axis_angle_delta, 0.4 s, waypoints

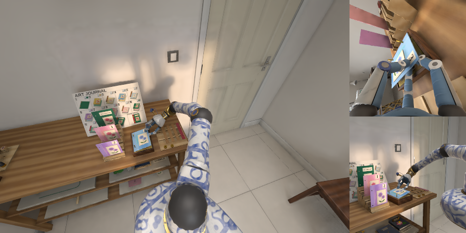R 578 -140 885, 19 85 -49, -20 -46 -87, 8, tips 0 -2 142, 14 9 147, -13 10 147. Base. Camera 3 98 1601, 55 -46 -70, -65 -76 0

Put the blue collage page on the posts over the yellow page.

position: 0.0 0.0 0.0; rotation: 0.75 -0.65 0.10 0.8; gripper: 1.0; thumb: 0.0 -0.1 0.0; index: 0.1 0.0 0.0; middle: -0.1 0.0 0.0
base: 0.0 -0.1 0.0
